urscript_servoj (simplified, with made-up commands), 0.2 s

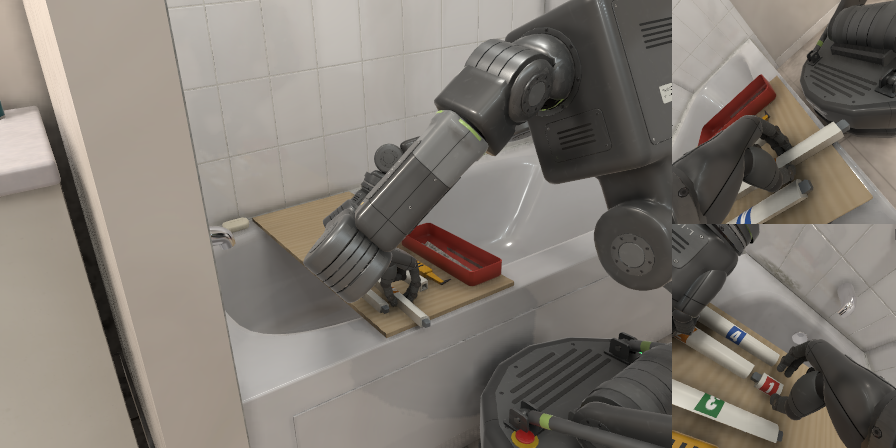R joints 83 -7 -83 47 82 -44 -36, 584 172 64, 0 0 -100, 16 99 0, 33, tips 15 23 124, 24 71 125, 6 71 125, -10 40 66, -21 39 60. L joints 36 51 -42 104 82 -65 -73, 392 206 26, -2 1 -100, 16 99 1, 17, tips 15 -31 124, 24 -63 125, 7 -63 125, -10 -40 64, -21 -39 57. Torso joints 52. Base. Camera -392 860 660, 77 -50 -41, -57 -82 -8
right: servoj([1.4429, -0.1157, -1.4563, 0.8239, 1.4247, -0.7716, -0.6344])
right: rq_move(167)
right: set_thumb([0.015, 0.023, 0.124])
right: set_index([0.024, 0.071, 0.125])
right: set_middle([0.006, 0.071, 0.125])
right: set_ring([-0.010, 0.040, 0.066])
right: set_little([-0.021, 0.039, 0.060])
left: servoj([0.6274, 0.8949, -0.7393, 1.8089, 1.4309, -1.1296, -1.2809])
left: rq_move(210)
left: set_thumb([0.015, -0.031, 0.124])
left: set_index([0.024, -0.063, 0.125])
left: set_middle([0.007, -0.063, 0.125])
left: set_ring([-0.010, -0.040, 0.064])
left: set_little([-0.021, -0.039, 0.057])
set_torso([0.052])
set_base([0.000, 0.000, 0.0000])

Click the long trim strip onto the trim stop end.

right: servoj([1.4432, -0.1151, -1.4566, 0.8255, 1.4240, -0.7716, -0.6332])
right: rq_move(166)
right: set_thumb([0.015, 0.023, 0.125])
left: servoj([0.6478, 0.8809, -0.7484, 1.7921, 1.4437, -1.1662, -1.2616])
left: rq_move(250)
left: set_thumb([0.017, -0.049, 0.118])
left: set_index([0.022, -0.054, 0.122])
left: set_middle([0.006, -0.056, 0.122])
left: set_ring([-0.010, -0.040, 0.061])
left: set_little([-0.020, -0.040, 0.055])
set_base([0.000, 0.000, -0.0001])
